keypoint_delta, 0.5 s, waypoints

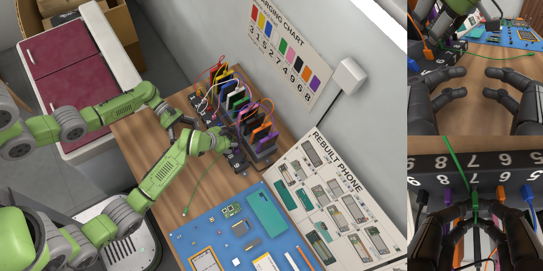R 95 1094 487, 60 71 36, -50 -3 87, 2, tips 18 -8 145, 18 10 146, -18 5 147, -18 -4 147. L -60 1124 493, 69 27 -67, -70 0 -72, 24, tips 18 20 130, 18 -20 130, -18 -19 131, -18 20 131. Base. Camera 1172, -1 91 42, 100 2 0

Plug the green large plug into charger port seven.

R500523499497500504501500496t500528482i500459470m500458466r500542465 L500500500503500503496500497t500500500i500500500m500499499r500500499 B500500500
